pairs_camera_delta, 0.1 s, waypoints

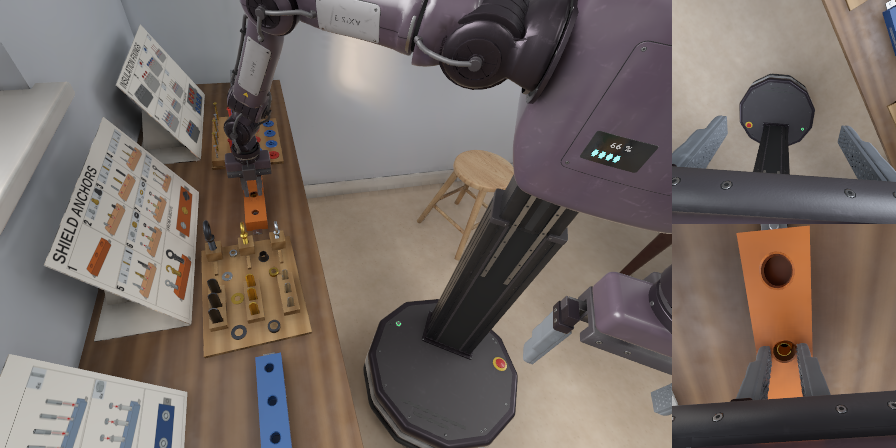R -232 -92 983, -5 66 75, 98 -13 18, 25. L 258 149 347, -5 66 75, -92 -32 23, 110. Base. Camera 730, 5 -66 -75

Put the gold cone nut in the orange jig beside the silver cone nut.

R: position x=+0 y=+0 z=+0 rotation rx=-0.1 ry=+0.4 rz=+0.3 | L: position x=+0 y=+0 z=+1 rotation rx=+0.0 ry=-0.1 rz=+0.0 | base forward=+0 left=+0 turn_left=+0.0
